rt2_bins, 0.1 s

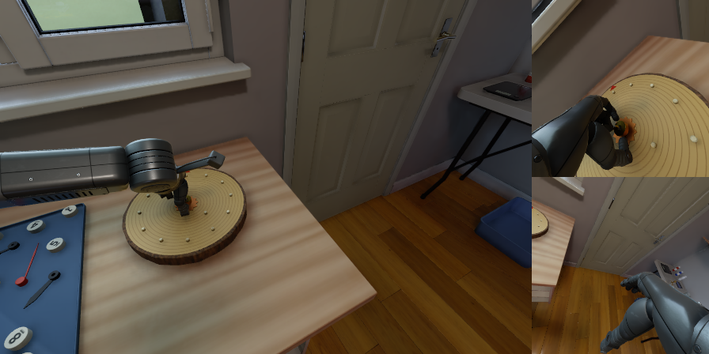R 300 -379 362, 1 0 -100, 100 0 1, 96, tips 15 -12 123, 21 106 124, 4 106 125, -13 107 122, -28 104 102. L 574 225 36, 0 0 -100, -93 -38 0, 19, tips 17 -23 106, 17 -71 108, 7 -43 74, -10 -40 66, -22 -39 59. Base. Head 3 29. Camera 186 4 463, 75 5 -65, 5 -100 -1

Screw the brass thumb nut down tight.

0 128 128 128 128 128 128 0 128 128 128 128 128 128 128 128 128 128 128 128 128 128 128 128 127 128 128 127 169 204 128 128 128 128 128 128 128 128 128 128 128 128 128 128 128 128 128 128 128 128
